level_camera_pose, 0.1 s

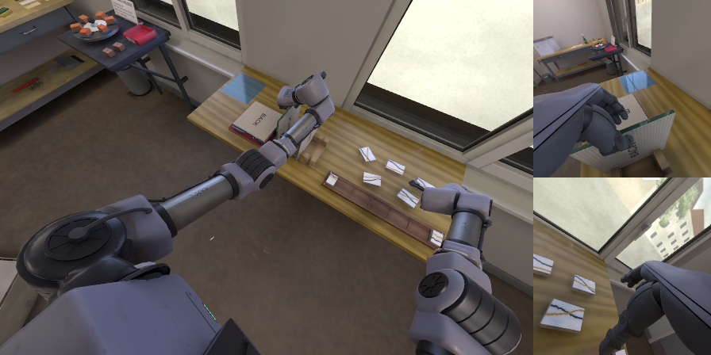R 652 647 213, 36 93 -1, 85 -32 41, 96, tips 15 -12 123, 26 105 124, 5 106 125, -16 106 122, -40 102 103. L 107 556 610, 22 92 32, 83 -1 -56, 27, tips 15 -26 125, 22 -68 125, 5 -68 126, -11 -40 66, -27 -38 59. Base. Camera 797, 0 91 42, 100 0 0
R663662303536593499585468541096t500500500i500500500m500500500r500500500l500500500 L527639402522592532583499444027t500500500i500500500m500500500r500500500l500500500 B500500500

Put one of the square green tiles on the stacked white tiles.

L526645403523592532582499443017t500495500i500505500m500506500r500499499
